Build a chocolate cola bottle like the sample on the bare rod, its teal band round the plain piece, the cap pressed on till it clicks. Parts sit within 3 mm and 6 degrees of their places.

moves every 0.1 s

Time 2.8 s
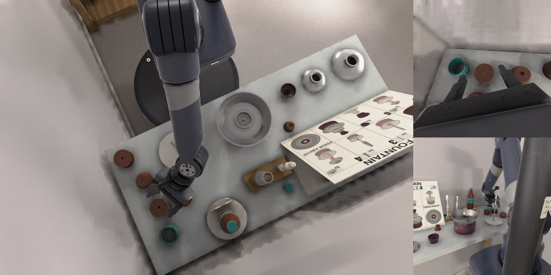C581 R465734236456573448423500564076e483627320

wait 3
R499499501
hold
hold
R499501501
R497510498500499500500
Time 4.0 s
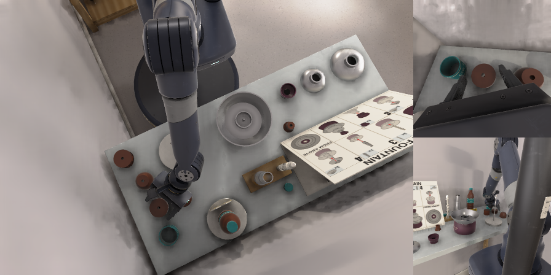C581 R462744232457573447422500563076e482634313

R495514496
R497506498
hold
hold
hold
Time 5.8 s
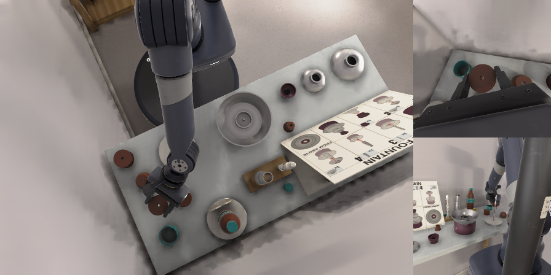C581 R463728234465570438415505553056e479623326

R508448521491478498500
R509452526493477498500
R509460526495479499500
R507474520497485500500
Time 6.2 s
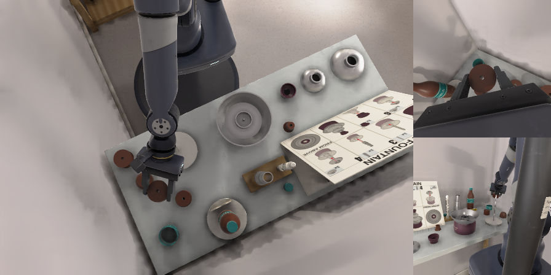C581 R467709244488564424404511525056e475611350

R505485514498490500500
R504487513499491500500
R504487514500492500500
R505487515500491500500
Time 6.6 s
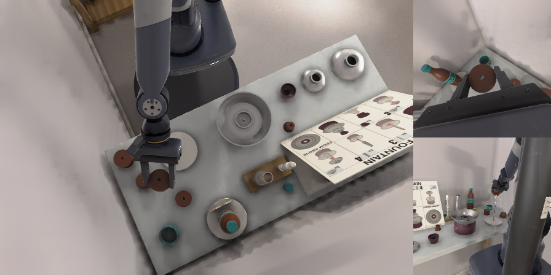C581 R469702251501561421401511508056e474609360

R509482525500486502500
R515476538500480504500
R518478547502477505500
R520483551504477506500
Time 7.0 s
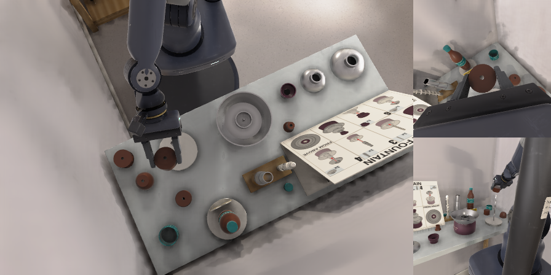C581 R476692267520562425402506479056e476608379

R522491551506479507500
R523499551508481507500
R519504542507485505500
R513505529504490503500
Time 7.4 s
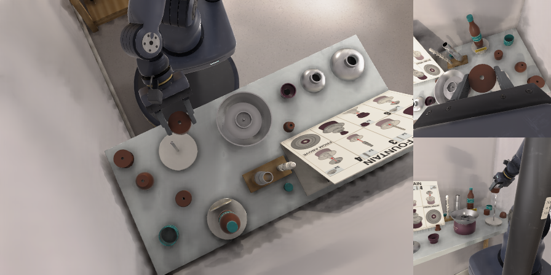C581 R484691289532572438411500454056e480610398

R507504515
R503502505501499500500
hold
hold
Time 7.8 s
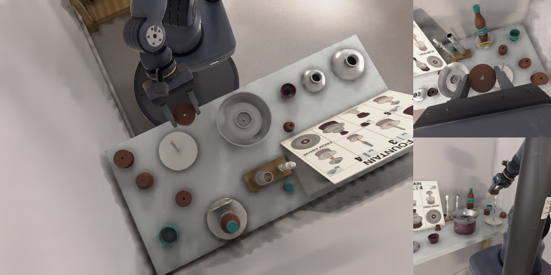C581 R486692293534573441413500450056e480611401

hold
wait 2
R500500498
hold
hold
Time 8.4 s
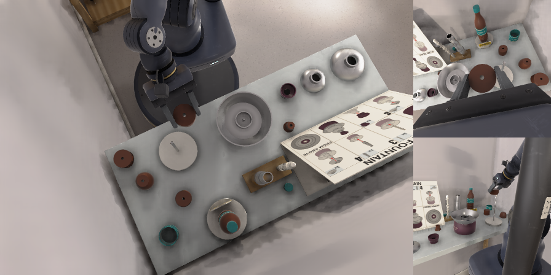C581 R486692292534573441413500450056e480611400

hold
R493500488
R486500476
R482500469
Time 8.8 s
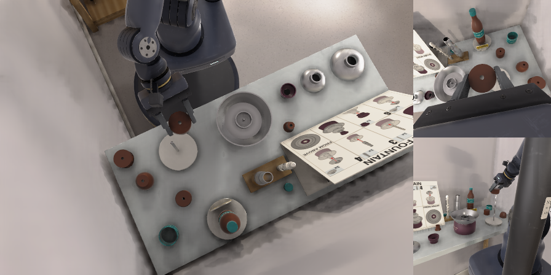C581 R483692286534573441413500450056e480610394

R481500469
R486502477
R492504488
R496506495
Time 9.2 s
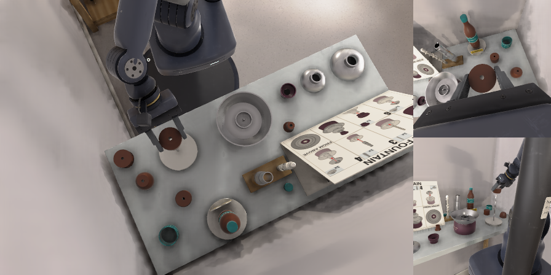C581 R478693277534573441414500450056e477608382

R498508498
R499510499
R500510500
R500511500
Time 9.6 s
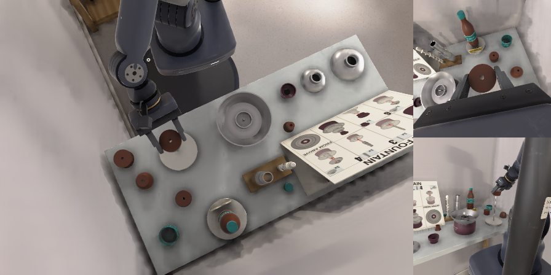C581 R478698277534573441413500450056e476608378

R500515500
R500527500
R499539500
R499546501
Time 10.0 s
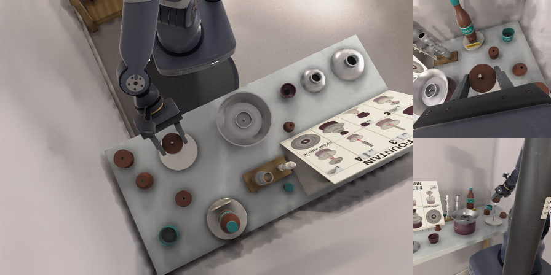C581 R478709277534573441413500450056e474608369

R499549501
R500550501
R499549501
R499545501500500501500
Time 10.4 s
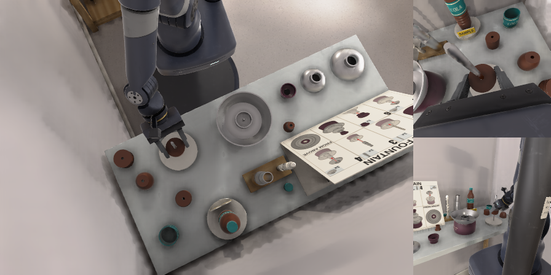C581 R478733277534573441413500450056e467613348

R499541501
R499528501
R499516501
R499506501
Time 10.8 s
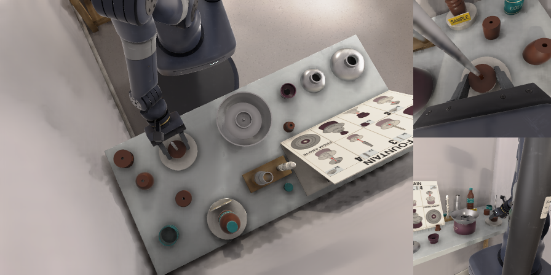C581 R478744276534573441413500450056e463620332

hold
hold
R500500501500500500520
hold
hold
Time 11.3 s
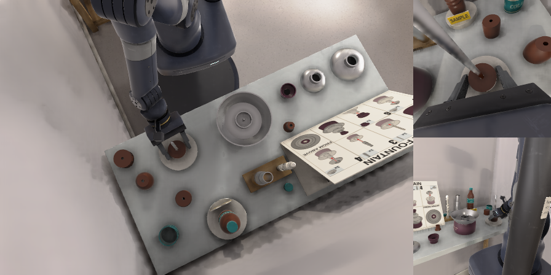C581 R478745277534573441413500450064e463620332

hold
hold
hold
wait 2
R495491509501500500500
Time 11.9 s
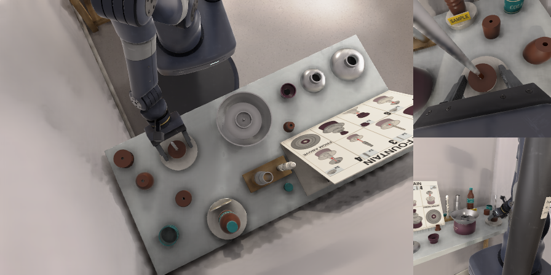C581 R478744277534573441413500450076e463620332

R489482518502503500500
R481476524504512501500
R475475525508521502500
R470477519508526503500
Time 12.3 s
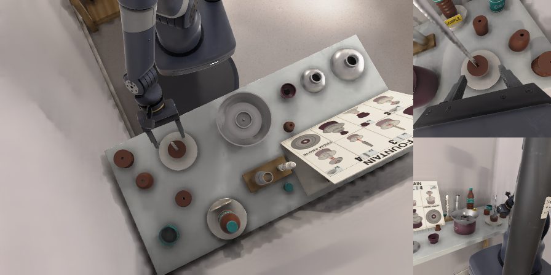C581 R470735286523578441406502466076e467612351

R468482510506527503500
R469488501504526503500
R471493495502523503500
R473497492500522503500
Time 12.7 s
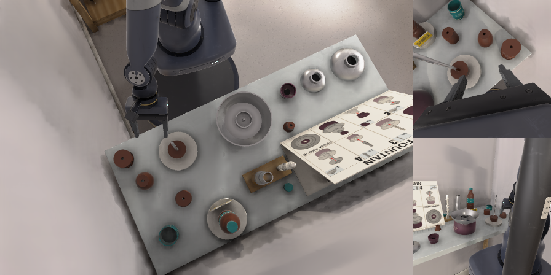C581 R458730288500582442400499499076e471609362

R474499491499522502500
R474501490498521502500
R475505488497520502500
R477509486496519502500
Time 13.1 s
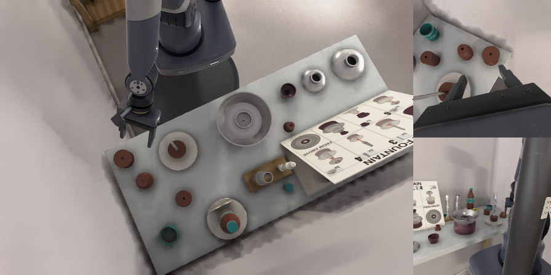C581 R445730283477580445406496535076e470610355

R478511483494518501500
R480511484494517501500
R484511485495514501500
R489509489496509500500
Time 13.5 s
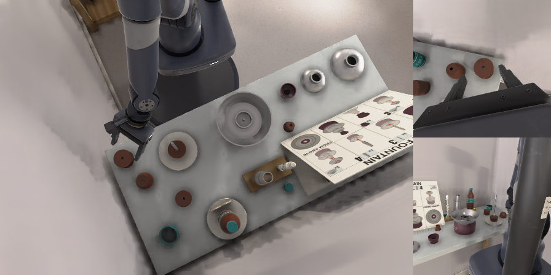C581 R437735276462575447418499557076e467615342

R494504495
R498500499499501500500
hold
hold
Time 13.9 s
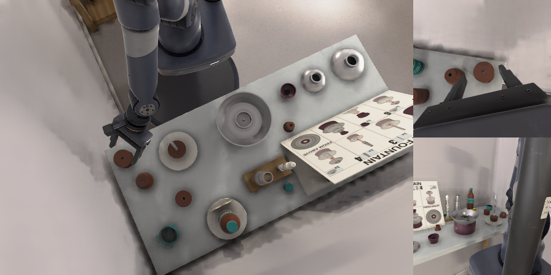C581 R435736274460574446420500560076e466616339

R498510497
R495520494
R493523492
R493521492
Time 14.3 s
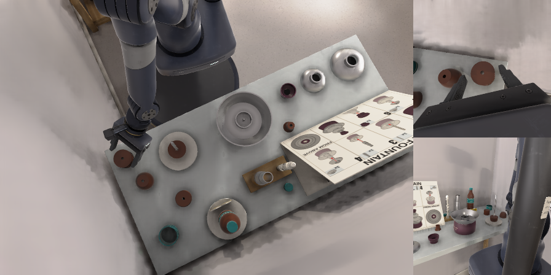C581 R434742272460575447420500560076e463621331

R495518494
R496512496
R498506498
hold
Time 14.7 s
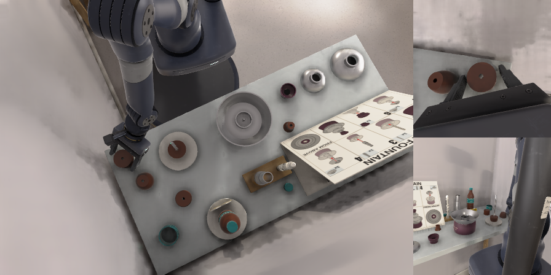C581 R432749269460575447420500560076e461625325

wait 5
R500499501
hold
R500500501
hold
R500500501500500500460
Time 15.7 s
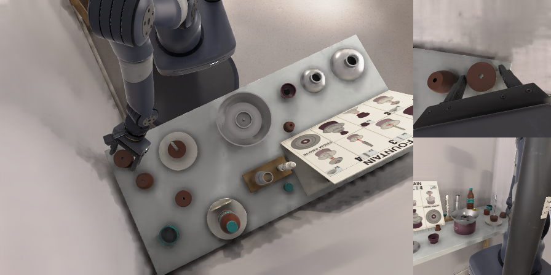C581 R432749270460575446420500560076e461625325

R500500501500500500460
R500499500500500500460
R500499500500500500460
R500499500500500500490
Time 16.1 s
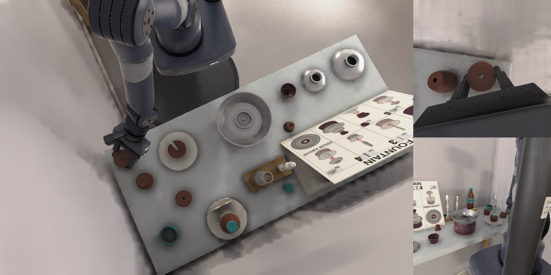C581 R432749270460575447420500560056e461625325

R500500501500500500490
R501493500499500500490
R504481499499499500500
R509468498499496500500
R513457497498490499500
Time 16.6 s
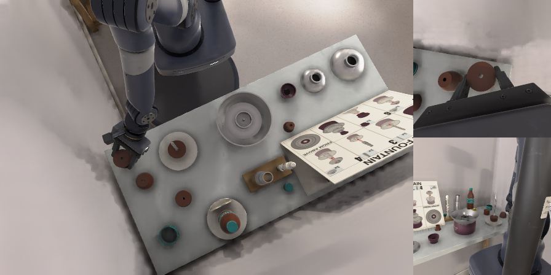C581 R434742269462574445418501557056e464620332

R515451497498486499500
R516449497498483499500
R518450497498480499500
R520451498498478500500
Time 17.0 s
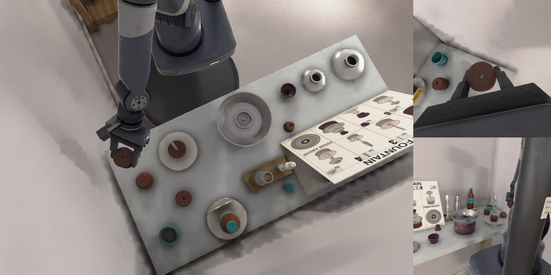C581 R440723268475573436408503539056e469611354

R523451499498476502500
R527452500498474503500
R532459505499473503500
R540468509500472502500
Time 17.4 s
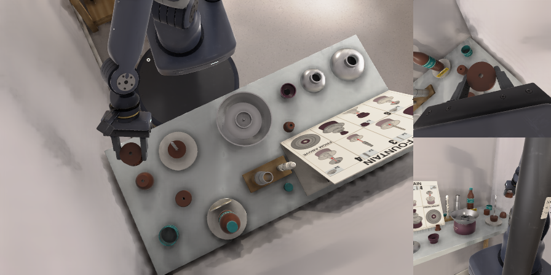C581 R453700269502571429400500497056e474608373

R546480513502472502500
R549490515503471501500
R544497515503475500500
R533501512503482499500
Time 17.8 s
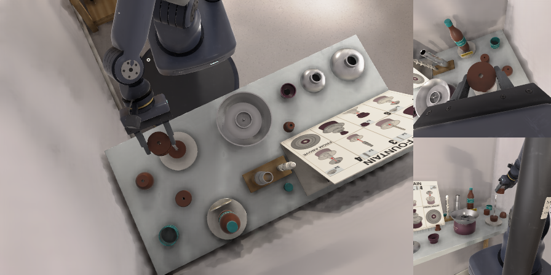C581 R473695276527573438409498458056e477608381

R520502507503490499500
R508502502
R501501500500499500500
hold
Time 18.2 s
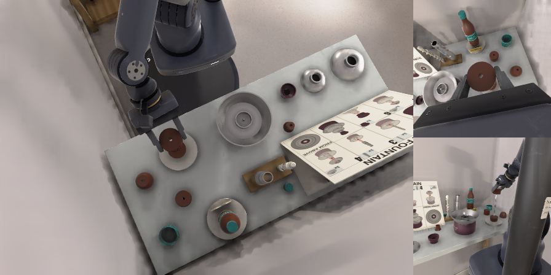C581 R478695277533575442414499449056e477608381

hold
R499505500
R498510500
R498511500
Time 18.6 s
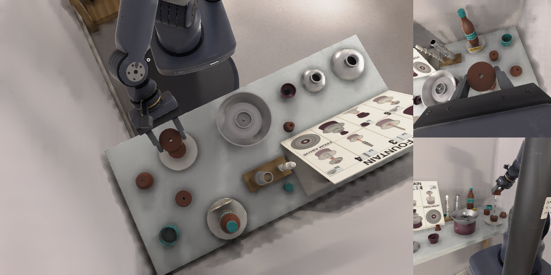C581 R477697277533574442414499449056e476608379

R499512500
R500518500
R500527500
R499536500
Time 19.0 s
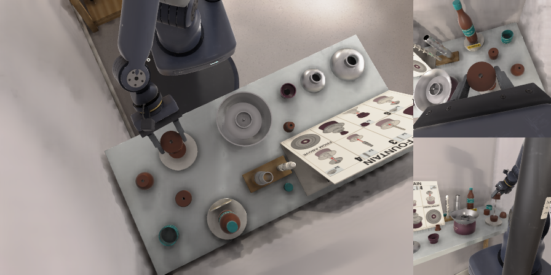C581 R477706277533574442414499449056e475608373

R499542500
R499545500
R500545501
R500542501
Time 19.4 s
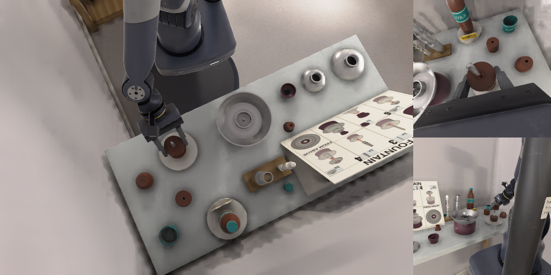C581 R477725277534574442414500449056e470610355

R499537501
R499525500
R500516501
R499507501
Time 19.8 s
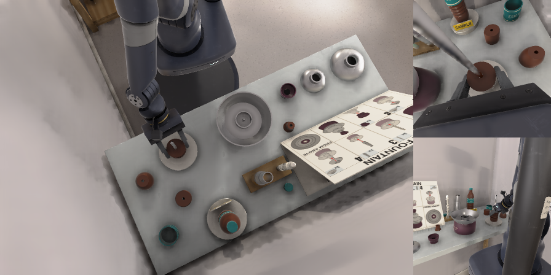C581 R477737277534574442414500450056e466615341

hold
hold
R499501500500500501520
hold
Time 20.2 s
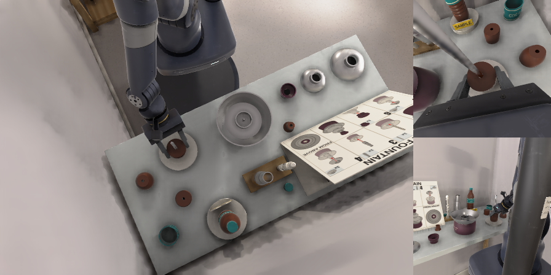C581 R477737277534574442414500449056e465615341

hold
R500499500500500500500
hold
hold
